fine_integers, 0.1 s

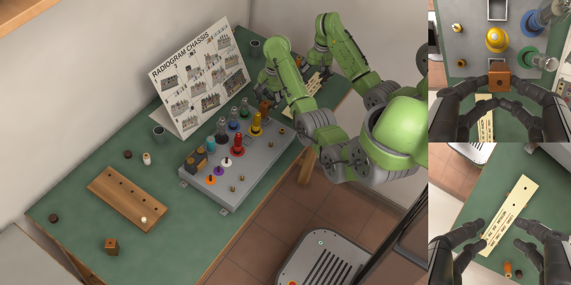R 458 -333 149, 0 0 -100, 83 56 0, 42, tips 18 -29 146, 18 29 147, -18 29 146, -18 -29 147. L 533 -126 151, 1 1 -100, 100 -1 1, 26, tips 19 21 147, 18 -22 146, -18 -7 142, -18 6 142. Base. Camera 61 837 1341, 35 -47 -81, -80 -60 1
45821,-33314,14864,-14655,-27769,8,4211,1845,-2879,14630,1842,2932,14668,-1842,2871,14631,-1842,-2875,14659,53343,-12551,15142,-22303,-22119,-148,2631,1897,2066,14664,1842,-2165,14647,-1842,-697,14202,-1842,558,14156,0,0,0

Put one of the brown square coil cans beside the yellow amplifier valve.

45824,-33306,14866,-14652,-27765,13,4174,1845,-2916,14623,1842,2995,14662,-1842,2895,14633,-1842,-2816,14639,53169,-12520,14987,-22297,-22107,-148,1137,1896,667,14161,1742,-175,13861,-1842,-207,14005,-1842,171,13969,9,2,0
